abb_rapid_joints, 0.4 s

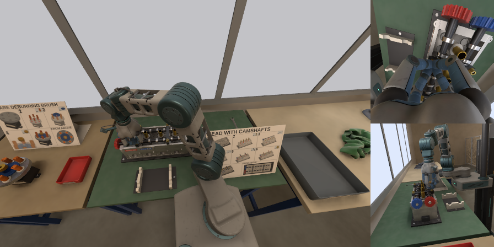R joints -15 -46 18 96 0 66 91, 410 385 182, 0 0 -100, 86 -51 0, 0, tips 0 -8 154, 7 0 153, 0 9 155, -9 0 154. Torso joints 575. Base. Head -6 49. Camera 17 155 745, 66 -7 -75, -10 -99 0
MoveAbsJ [-15.0,-46.0,17.7,96.1,0.2,66.1,91.4], vmax, fine, tool0;
g_MoveTo 0.0;
Set_thumb [0.0,-7.7,153.7];
Set_index [7.2,0.0,153.3];
Set_middle [0.0,8.8,155.1];
Set_ring [-8.7,0.0,154.4];
Set_torso [575.0];
Set_base [0.0,0.0,0.0];
Set_head [-5.8,48.7];

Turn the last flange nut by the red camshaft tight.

MoveAbsJ [-17.9,-42.0,16.8,98.3,-0.5,65.0,119.5], vmax, fine, tool0;
g_MoveTo 3.9;
Set_thumb [0.0,-14.7,157.7];
Set_index [15.2,0.0,157.3];
Set_middle [0.0,7.8,157.0];
Set_ring [-14.7,0.0,157.4];
Set_head [-6.0,48.7];
